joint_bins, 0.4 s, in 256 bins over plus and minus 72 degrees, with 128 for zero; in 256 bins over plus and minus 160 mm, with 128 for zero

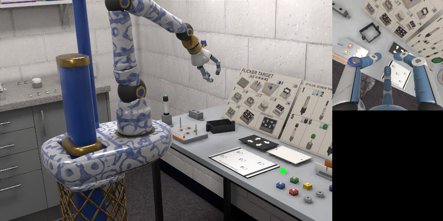R joints -14 -12 -10 133 -4 24 92, 465 21 325, 57 4 -82, 8 -100 1, 34, tips 0 -25 147, 21 12 147, -22 12 146. Torso joints 572. Base. Camera -596 -1386 712, 48 83 -29, 86 -52 -5

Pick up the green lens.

139 134 116 125 124 125 118 60 128 128 128 128 128 128 128 128 128 128 128 128 128
